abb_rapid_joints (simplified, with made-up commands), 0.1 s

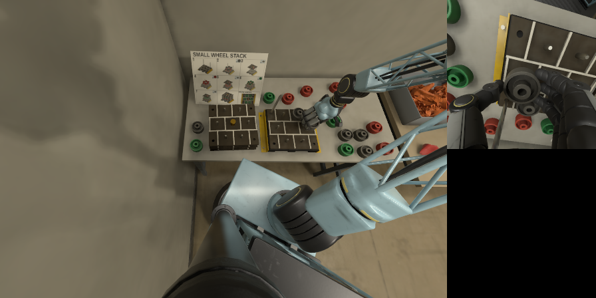R joints 26 32 27 125 -29 29 -103, 580 -24 126, 0 1 -100, -60 80 1, 69, tips 0 -46 175, 30 34 177, 0 46 178, -30 36 177. Torso joints 565. Base. Camera -13 228 868, 29 15 -94, 45 -89 0
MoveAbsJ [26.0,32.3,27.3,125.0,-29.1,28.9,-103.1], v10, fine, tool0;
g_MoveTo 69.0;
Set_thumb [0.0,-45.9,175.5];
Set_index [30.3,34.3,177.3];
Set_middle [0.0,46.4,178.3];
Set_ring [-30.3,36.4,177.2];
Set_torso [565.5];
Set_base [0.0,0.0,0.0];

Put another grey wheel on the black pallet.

MoveAbsJ [24.4,33.5,25.3,125.2,-30.8,27.0,-101.6], v100, fine, tool0;
g_MoveTo 54.1;
Set_thumb [0.0,-23.1,170.5];
Set_index [30.3,26.9,175.9];
Set_middle [0.0,27.7,175.2];
Set_ring [-30.3,26.1,175.2];
Set_base [-0.1,0.0,0.0];
